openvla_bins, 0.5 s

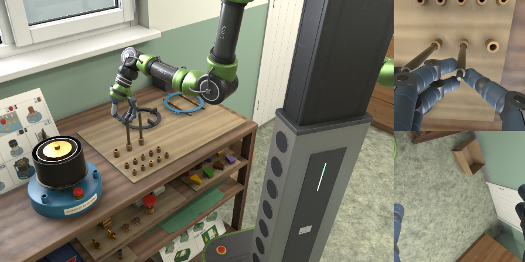R 452 -139 1429, -23 39 89, -30 -90 32, 126, tips 0 -75 146, 12 74 147, -12 74 147. L -269 -46 1376, 3 81 59, -79 38 -49, 4, tips 0 13 145, 12 -10 147, -12 -6 146. Base. Camera 909, 3 -82 -57

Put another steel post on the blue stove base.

128 128 128 128 128 128 255 128 128 128 128 128 128 128 128 128 129 111 113 128 127 127 0 128 125 126 128 132 126 128 131 127 128 128 128
